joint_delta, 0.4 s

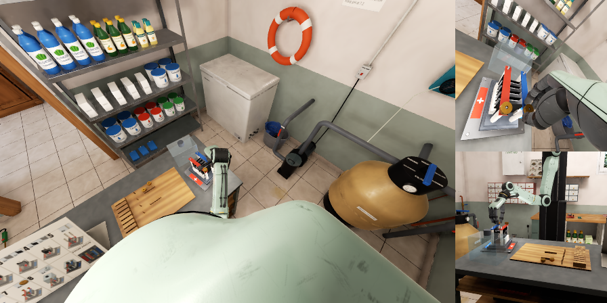R joints 43 5 110 14 -80 -21, 496 -296 162, 0 0 -100, 94 -34 0, 18, tips 20 36 149, 31 72 150, 8 73 150, -13 48 79. Torso joints 831. Base. Camera 83 -49 940, 43 -39 -82, -67 -74 0

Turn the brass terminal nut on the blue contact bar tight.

R453483520377521687483t503531489i498488495m499488494r500500496
